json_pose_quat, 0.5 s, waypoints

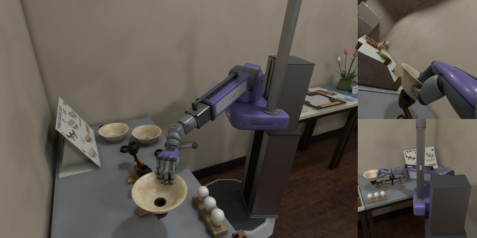R 460 576 178, 9 65 -75, 18 73 65, 0, tips 17 41 121, 22 54 121, 3 50 122, -12 51 120, -26 56 107. Base. Camera 447 1177 726, -2 -90 -44, -100 2 1
{"arm": {"position": [0.460, 0.576, 0.178], "rotation": [0.010, 0.101, 0.931, 0.350], "gripper": 0.000, "thumb": [0.017, 0.041, 0.121], "index": [0.022, 0.054, 0.121], "middle": [0.003, 0.050, 0.122], "ring": [-0.012, 0.051, 0.120], "little": [-0.026, 0.056, 0.107]}, "base": [0.000, 0.000, 0.000]}

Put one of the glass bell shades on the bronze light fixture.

{"arm": {"position": [0.460, 0.576, 0.165], "rotation": [0.011, 0.100, 0.931, 0.352], "thumb": [0.011, 0.071, 0.103], "index": [0.019, 0.031, 0.110], "middle": [0.005, 0.043, 0.118], "ring": [-0.012, 0.047, 0.118], "little": [-0.025, 0.055, 0.107]}}
